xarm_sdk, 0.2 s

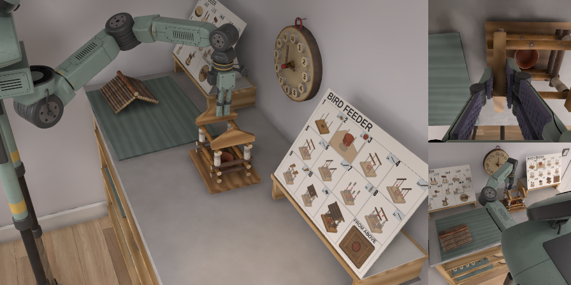R 770 -142 191, -1 2 -100, -3 -100 -2, 15. Base. Camera 233 -1358 982, 32 76 -57, 92 -38 1
arm.set_servo_cartesian([770.4, -141.9, 191.3, -179.0, 0.6, -1.8])
arm.set_gripper_position(109)
base.move(0.0, 0.0, 0.0)

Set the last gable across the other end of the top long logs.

arm.set_servo_cartesian([770.4, -141.9, 188.3, -179.0, 0.6, -1.8])
arm.set_gripper_position(61)
